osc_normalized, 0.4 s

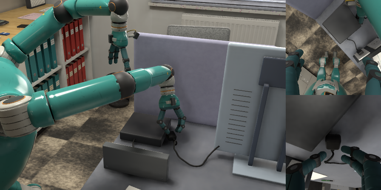R 656 -196 64, -7 -45 -89, 100 -8 -4, 31, tips 0 -24 144, 12 25 145, -12 25 145. L 499 -36 312, 0 0 -100, 0 -100 0, 126, tips 0 75 145, 12 -74 147, -12 -74 147. Camera 58 -1089 768, 41 79 -45, 89 -45 1

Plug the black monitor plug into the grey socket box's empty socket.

[0.002, 0.017, -0.094, 0.000, 0.000, 0.000, 0.34, 0.000, -0.095, 0.030, 0.000, 0.077, 0.021, 0.000, 0.072, 0.020, 0.000, 0.000, 0.000, 0.000, 0.000, 0.000, -1.00, 0.000, 0.000, 0.000, 0.000, 0.000, 0.000, 0.000, 0.000, 0.000]
